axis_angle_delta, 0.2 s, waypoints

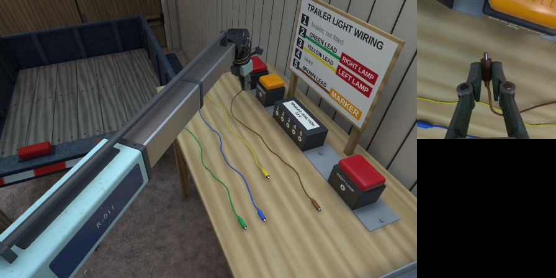R 1023 -240 942, 20 -16 -97, -63 -77 0, 13. Base. Camera 2 -325 1592, 71 18 -68, 22 -98 -3

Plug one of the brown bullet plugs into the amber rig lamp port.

position: -0.6 -2.9 -3.5; rotation: -0.02 0.00 -1.00 18.7; gripper: 0.0
base: 0.0 0.1 0.0
